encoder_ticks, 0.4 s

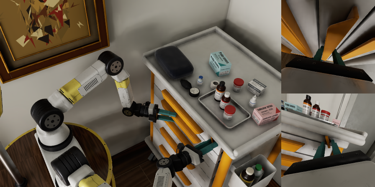R joints -102 -75 -114 126 -26 -52 88, 704 -315 992, 100 0 0, 0 -87 50, 26. L joints 8 68 0 107 126 81 88, 708 -6 854, 70 -72 0, 0 0 100, 36. Camera 37 -841 2157, 33 61 -72, 87 -50 -2
883,1200,755,3482,1752,1461,3046,26,2144,2821,2049,3265,3477,2964,3044,36

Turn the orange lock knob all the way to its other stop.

884,1200,755,3483,1753,1461,3046,0,2144,2819,2048,3266,3475,2963,3046,0
